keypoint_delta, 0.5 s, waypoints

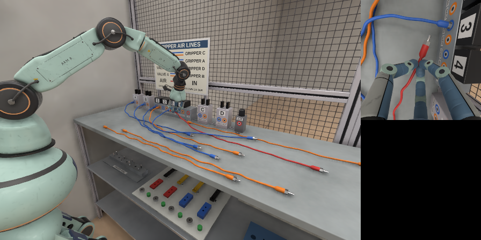R -33 288 967, -16 92 36, 87 -5 50, 1, tips 0 -15 147, 6 1 149, -4 1 148. Base. Camera 366, -1 34 94, 100 2 0

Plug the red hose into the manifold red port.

R486486467522494529544495514t500514493i478490485m519490487
